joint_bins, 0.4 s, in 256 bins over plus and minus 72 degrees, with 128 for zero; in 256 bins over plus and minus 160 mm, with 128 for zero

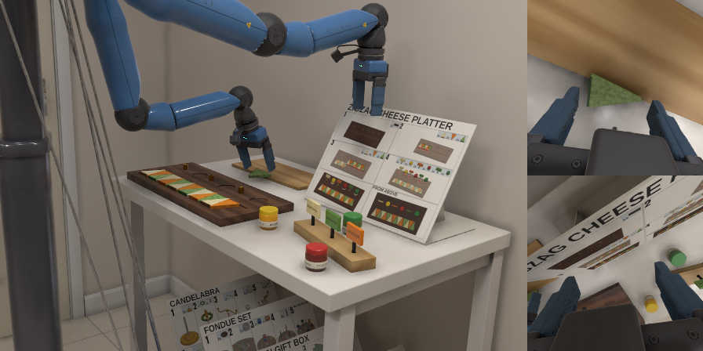R joints -15 64 40 0 -103 15, 716 -44 272, 0 0 -100, 0 -100 0, 94. L joints 8 5 96 -4 -83 26, 535 294 45, 31 11 -95, 55 -83 9, 85. Torso joints 782. Base. Camera -23 -1486 520, 30 92 -26, 95 -30 2

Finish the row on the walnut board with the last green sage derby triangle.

128 128 128 128 128 128 255 128 129 121 128 134 128 232 128 128 128 128
